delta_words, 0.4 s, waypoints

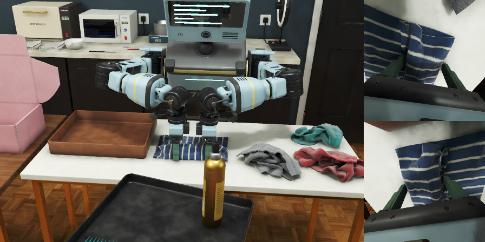R -14 661 1142, 1 100 -1, 5 1 100, 89. L 99 662 1134, 0 100 -1, -4 -1 -100, 89. Base. Camera 1477, 0 43 90, 100 -1 0

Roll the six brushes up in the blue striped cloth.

R down 1 near 6 tipaway 0 close 6 L down 1 near 5 close 6 B500500500
